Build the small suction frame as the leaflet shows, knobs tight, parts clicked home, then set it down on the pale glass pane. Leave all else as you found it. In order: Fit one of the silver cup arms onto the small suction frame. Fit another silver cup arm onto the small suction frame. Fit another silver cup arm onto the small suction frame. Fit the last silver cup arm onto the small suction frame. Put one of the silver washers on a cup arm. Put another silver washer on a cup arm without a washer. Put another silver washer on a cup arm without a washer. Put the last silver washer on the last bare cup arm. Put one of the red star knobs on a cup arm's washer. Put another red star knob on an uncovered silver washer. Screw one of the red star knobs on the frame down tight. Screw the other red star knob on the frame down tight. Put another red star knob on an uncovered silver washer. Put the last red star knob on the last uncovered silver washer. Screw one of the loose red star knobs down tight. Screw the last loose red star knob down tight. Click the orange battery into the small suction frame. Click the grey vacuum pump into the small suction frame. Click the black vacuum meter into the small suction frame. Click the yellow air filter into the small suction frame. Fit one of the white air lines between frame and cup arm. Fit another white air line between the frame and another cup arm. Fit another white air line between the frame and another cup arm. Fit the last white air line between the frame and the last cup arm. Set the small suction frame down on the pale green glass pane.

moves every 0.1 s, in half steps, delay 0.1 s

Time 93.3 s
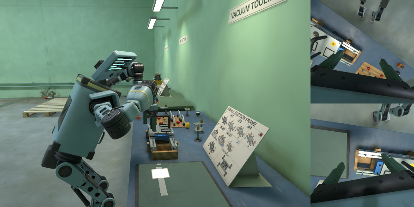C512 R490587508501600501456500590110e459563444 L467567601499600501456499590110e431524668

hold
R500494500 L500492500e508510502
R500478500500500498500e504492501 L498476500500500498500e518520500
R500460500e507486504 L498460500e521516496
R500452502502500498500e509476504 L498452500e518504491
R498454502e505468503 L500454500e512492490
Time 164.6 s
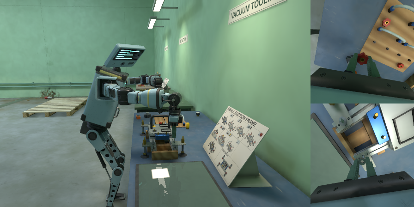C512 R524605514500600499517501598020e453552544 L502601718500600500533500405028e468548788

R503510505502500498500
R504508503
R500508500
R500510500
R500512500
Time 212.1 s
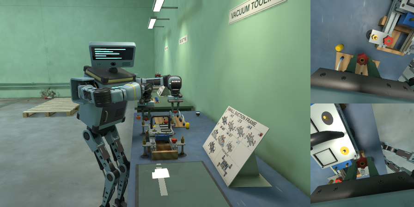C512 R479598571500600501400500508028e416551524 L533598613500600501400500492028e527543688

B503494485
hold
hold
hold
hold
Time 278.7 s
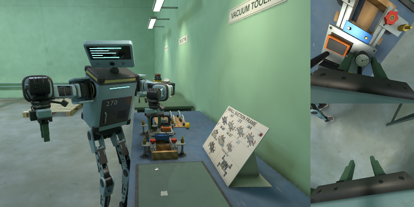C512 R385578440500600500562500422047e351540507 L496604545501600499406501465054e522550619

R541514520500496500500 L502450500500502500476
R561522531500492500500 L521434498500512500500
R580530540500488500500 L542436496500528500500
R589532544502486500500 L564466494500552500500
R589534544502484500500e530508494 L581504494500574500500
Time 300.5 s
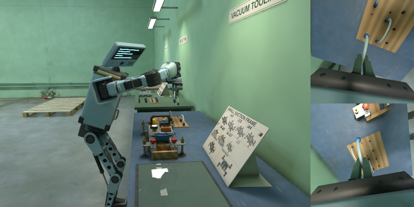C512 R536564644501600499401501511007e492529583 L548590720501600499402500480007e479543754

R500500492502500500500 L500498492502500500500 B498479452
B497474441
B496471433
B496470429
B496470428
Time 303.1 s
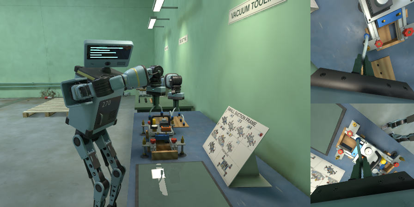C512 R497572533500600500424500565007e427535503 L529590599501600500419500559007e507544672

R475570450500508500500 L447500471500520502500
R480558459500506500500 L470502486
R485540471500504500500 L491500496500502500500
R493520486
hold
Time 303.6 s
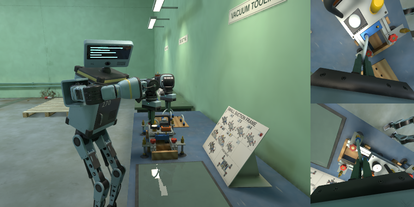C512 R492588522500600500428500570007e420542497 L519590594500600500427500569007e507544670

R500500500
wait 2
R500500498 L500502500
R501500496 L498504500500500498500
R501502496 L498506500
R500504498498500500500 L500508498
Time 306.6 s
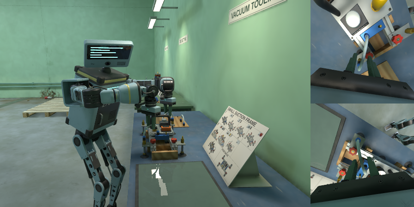C512 R492594521501600499428501570030e419545496 L519597594501600500427500569030e507547670

R500488500 L500484500
R502470500 L500464502
R502450500500504500500 L490444510500502500500
R500438502502510502500 L479436524
R500442502502510502500 L468466537500504500500
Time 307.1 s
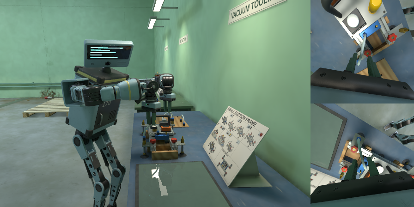C512 R492584521500600499431501572030e420541497 L517586596501600500428500569030e507542672

R500454502500506500500 L461512543
R500476500500504500500 L469556535500504502500
R500490498 L482576521
L489574512
L493554507
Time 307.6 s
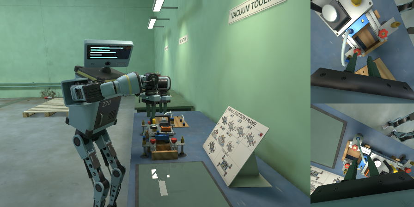C512 R492578521500600500433500574030e420538498 L510598604500600500430500571030e508549681

L495530503
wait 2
L500500500
hold
B501500504
B503500514
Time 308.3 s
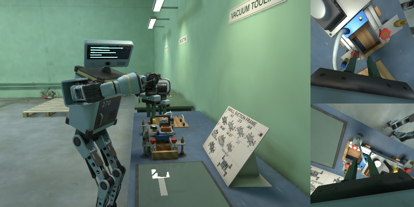C512 R492577521500600500433500574030e421538498 L510602605500600500430500571030e508551682

B506501526
B509502537
B511502547
B513502556
B515503563
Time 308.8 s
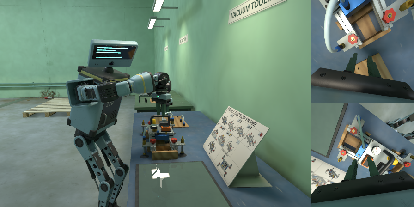C512 R512578537500600500423500563030e445538503 L517602622500600500420500560030e503551698

B517503569
B518504574
B518504577
B518504578
B518504577
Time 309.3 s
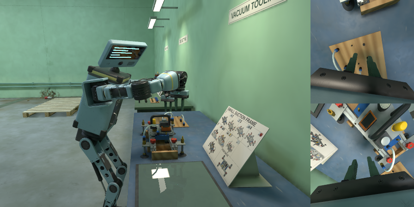C512 R542578574500600500408500539030e487538522 L523602657500600500406500535030e489551726

B517503575
B516503571
B515503565
B514503557
B512502548
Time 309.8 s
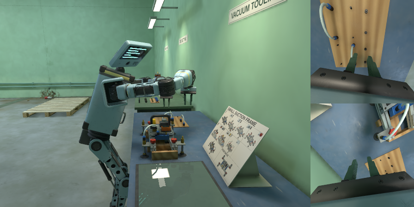C512 R560578613500600500401500514030e519538550 L520602689500600500400500510030e469551747

B509501538
B506501528
B504501517
hold
hold
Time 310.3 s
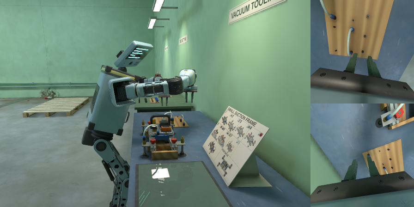C512 R563578629500600500400500505030e529538562 L516602700500600500400500501030e460551753

hold
hold
hold
L516510499500498500500
L533518496500494500500
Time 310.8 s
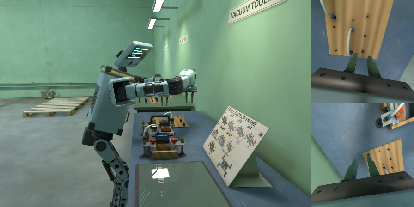C512 R563577628500600500400500505030e529538561 L518603700500600500400500500030e461552752

L546526493500490500500
L553530492500488500500
L546528495500490500500
L535520497500492500500
L519510498
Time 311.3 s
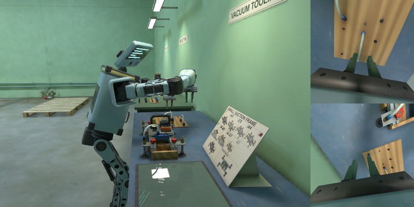C512 R563578628500600500400500505030e529538561 L530610698500600500400500491030e468555745

L506502499
hold
L500500500
L500504500
L500522498
L499538496
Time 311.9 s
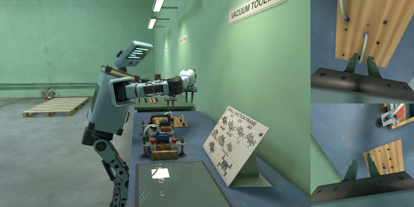C512 R563577628500600500400500505030e529538561 L531612698500600500400500491030e468556744

L499544496
L500536498
L500522500
hold
hold
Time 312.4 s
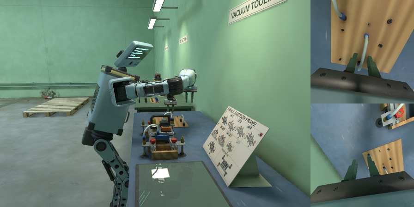C512 R563578628500600500400500505030e529538561 L530620697500600500400500491030e468560743

L500500500500500500470
hold
hold
hold
hold
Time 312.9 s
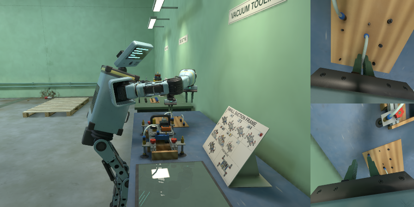C512 R563578628500600500400500505030e529538561 L530620697500600500400500491007e468560743

hold
R496516518500498500500 L498472502
R491534537500496500500 L491442504500496500500
R485552554500494500500 L469422520500482500500
R482562568500492500500 L446418536500466500500
R481568576500488500500 L432418546500448500500
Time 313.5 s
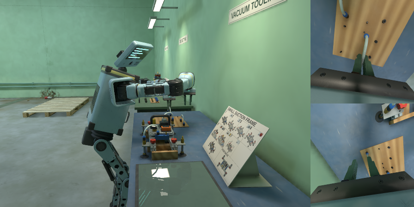C512 R561588639500600500400500501030e531543569 L524605701501600500403501478007e464553750

R481570578500488500500 L425422550500434502500
R481568574500488500500e500528563 L420428553498424502500
R482564570502490500500e496524560 L415436557500418502500
R485552556502494498500 L411456560500416502500
R490538541500496498500 L409474559500420502500
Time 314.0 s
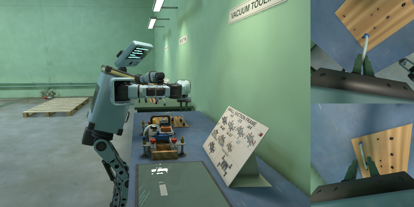C512 R556605658500600500400500491030e530551586 L502587716501600500440501420007e444545765

R496520522 L423490550500440502500e418492541
L444496536500462502500
L470500518500480502500
hold
hold
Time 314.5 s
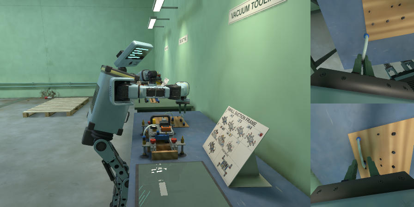C512 R555608661500600500400500490030e530552589 L489585724500600500469500405007e430544772

hold
R502520500
R504540501
R502546500
R500536502502502500500
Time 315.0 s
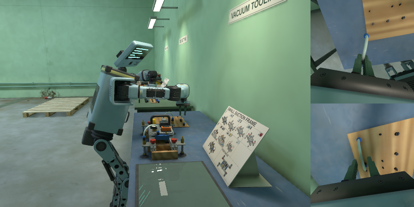C512 R556614661500600500400500490030e529556589 L490585724500600500469500405007e431544772

R500522502
R500506500500500500500
R500500500
R500500500500500500470
hold
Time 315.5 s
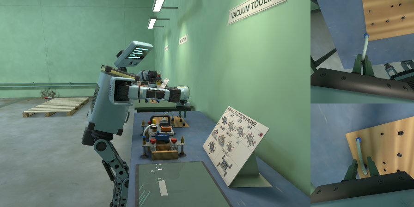C512 R556617661500600500400500491023e529558589 L490585724500600500469500405007e431544772

hold
hold
hold
hold
R500476500
R502450500500496500500
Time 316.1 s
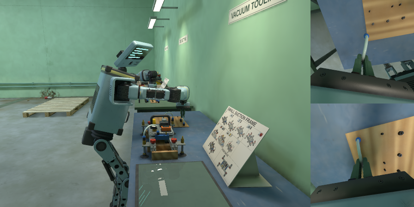C512 R556615661500600500400500491007e529557589 L490585724500600500469500405007e431544772

R504424501500488500500e504456501
R506408501500480500500e502448502
R508398500500468500500e499446504
R510398500500456500500e498448512
R512416502500442500500e495458513
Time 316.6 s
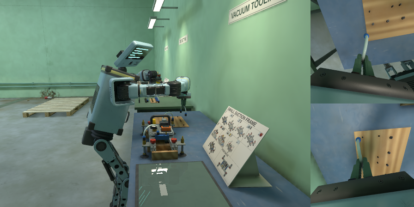C512 R558591661500600501406500467007e529544590 L490585724500600500469500405007e431544772

R512436502500434500500e495468515
R512462502500442500500e496480511
R512482502500456500500
R506496499500476500500
hold
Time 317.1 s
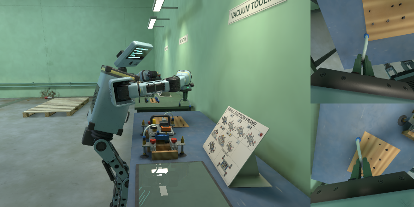C512 R560581662500600500430500429007e529539593 L490585724500600500469500405007e431544772

hold
hold
B499499499
B498497499
B497494498
B495490496
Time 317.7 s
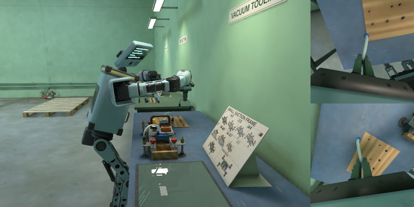C512 R560581661500600501430500429007e528539591 L490585723500600500469500405007e431544770

B493486494
B492483493
B490480493
R500500500 L500500500 B488478492
B487475490
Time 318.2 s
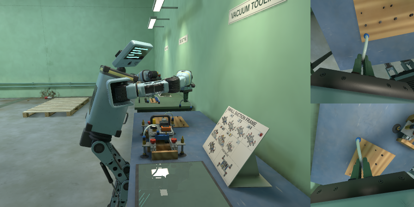C512 R560581647500600501428500431007e526539577 L491585711500600500467500406007e433544759

B486472489
B484470488
B483468487
B482466486
B482465486
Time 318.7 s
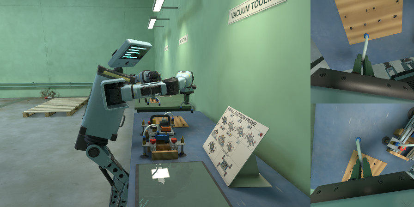C512 R558581623500600501425500434007e521539553 L492585690500600500463500407007e437544739

B481464486
B480463485
B480462485
B480461485
B480461485
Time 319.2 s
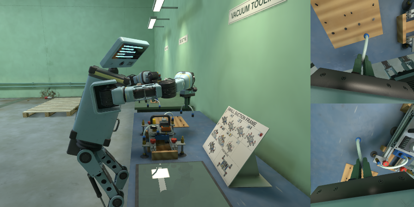C512 R554581592500600501421500438007e513539524 L492585663500600500457500410007e440544715

B480462485
B480462485
B481463485
B481464486
B482466487
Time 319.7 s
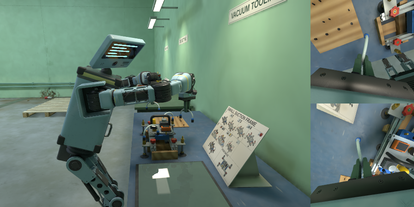C512 R549581561500600501418500443007e504539496 L491585635500600500452500412007e441544690

B483467487
B484469487
B485472489
B486474490
B488476491
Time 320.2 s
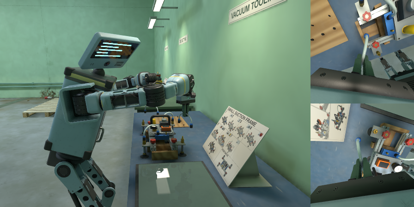C512 R543581535500600501415500447007e495539474 L488585612500600500448500414007e442544671

B490479492
B491483493
B492486494
B494489495
B496492497
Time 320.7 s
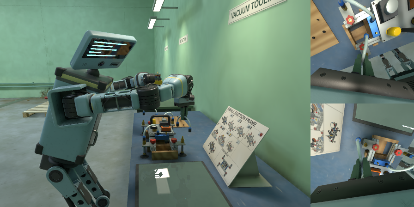C512 R539581521500600501414500449007e490539462 L486585599500600500446500416007e442544660

B498495498
hold
hold
hold
hold
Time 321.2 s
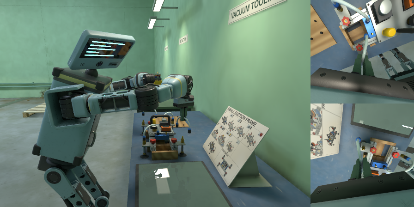C512 R538581519500600501414500450007e490539460 L486585597500600500445500416007e442544659

hold
R485508505500488500500 L498508487500504500500
R469516512500474500500 L499518475500508500500
R460520517500462500500 L498520471500508500500
R456520516500454500500 L499518473500506500500
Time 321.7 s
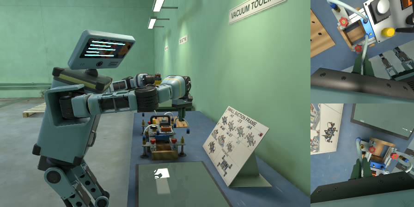C512 R534583520500600500421500439007e490541458 L486588594500600500442500418007e444546657

R458518514500460502500 L499510485
R467516514500472502500 L499504496498502500500
R482508509500486500500
R495502503500496500500
R500500500
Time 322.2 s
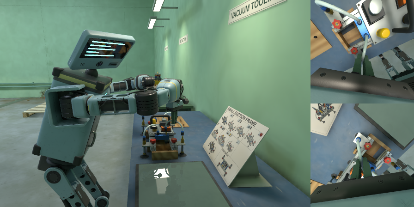C512 R526587523500600500440500420007e490543456 L486590591500600499440500420007e445546656

hold
hold
hold
R501496504500500498500 L498500498502500500500
R505494507 L496500497
R503498505500498498500 L498502498502502498500
